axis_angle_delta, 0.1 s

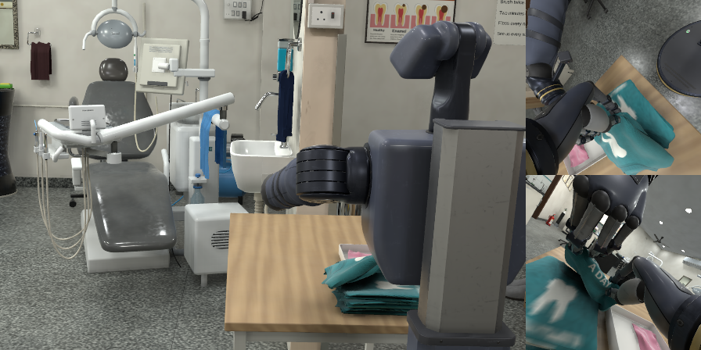R 558 -28 123, 6 65 -76, 7 76 65, 0, tips 17 39 125, 22 56 127, 3 51 127, -12 47 122, -27 49 109. L 455 -23 161, 10 40 -91, 9 91 40, 0, tips 13 -36 125, 21 -50 126, 8 -53 127, -13 -47 121, -27 -49 110. Base. Camera -1201 388 705, 98 -3 -21, -3 -100 3

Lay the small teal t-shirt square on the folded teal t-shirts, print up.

right position: -0.7 -1.0 -0.7; rotation: 0.97 -0.09 0.22 2.3; thumb: 0.3 3.8 -2.1; index: -0.4 -2.6 -1.2; middle: 0.2 -1.4 -0.8; little: 0.0 0.0 0.0
left position: -0.8 -1.1 -1.1; rotation: 0.97 0.16 0.19 2.6; gripper: 0.0; thumb: 0.7 -3.7 -2.0; index: -0.3 2.1 -1.1; middle: -0.3 1.4 -0.8; ring: 0.0 0.0 0.0; little: 0.0 0.0 0.0
base: 0.0 0.0 0.0
